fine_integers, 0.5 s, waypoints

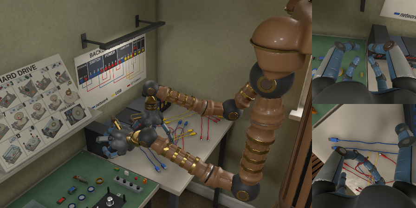R 636 64 80, -5 11 -99, 29 -95 -12, 3, tips 0 -11 161, 117 0 176, 0 12 161, -117 0 177. L 747 277 164, 88 -8 -46, 32 -61 72, 43, tips 0 31 179, 31 0 179, 0 -31 179, -32 0 179. Base. Camera -57 1137 1011, 46 -74 -49, -85 -52 0
63587,6427,8023,-29912,-4562,572,298,0,-1096,16099,11726,6,17637,-40,1162,16072,-11732,-41,17660,74689,27654,16379,21072,9622,12223,4288,0,3125,17877,3129,0,17869,-1,-3123,17870,-3150,3,17870,0,0,0

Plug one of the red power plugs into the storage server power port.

63431,3839,8631,-24968,4831,-1179,0,0,82,15041,11549,6,17699,-34,-677,14522,-11604,-40,17724,69434,18416,15100,16803,10999,6725,4294,0,3124,17880,3129,0,17842,-1,-3124,17843,-3150,2,17843,15,-4,-1
